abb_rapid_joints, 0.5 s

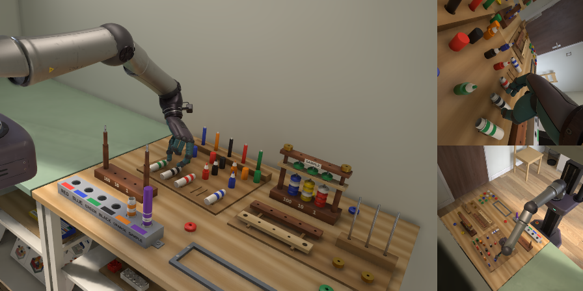R joints -5 87 16 36 132 -92 -72, 630 0 58, -39 1 -92, -3 -100 0, 35, tips 15 22 124, 23 72 125, 6 72 125, -10 40 66, -21 39 60. Torso joints 762. Base. Camera -161 -701 616, 75 51 -42, 60 -79 11
MoveAbsJ [-4.9,86.9,16.3,35.6,132.1,-91.8,-72.2], vmax, fine, tool0;
g_MoveTo 35.1;
Set_thumb [14.9,21.8,124.3];
Set_index [23.2,71.7,125.2];
Set_middle [6.1,72.1,124.9];
Set_ring [-9.8,40.3,65.7];
Set_little [-21.5,39.2,59.5];
Set_torso [761.7];
Set_base [0.0,0.0,0.0];

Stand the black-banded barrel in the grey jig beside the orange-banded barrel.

MoveAbsJ [-5.0,87.6,16.4,34.3,132.1,-92.3,-72.9], vmax, fine, tool0;
Set_thumb [15.0,22.1,124.3];
Set_index [23.1,71.7,125.1];
Set_middle [6.1,71.6,124.8];
Set_ring [-9.9,40.3,65.9];
Set_little [-21.3,39.1,59.8];
Set_base [-0.2,0.0,0.0];
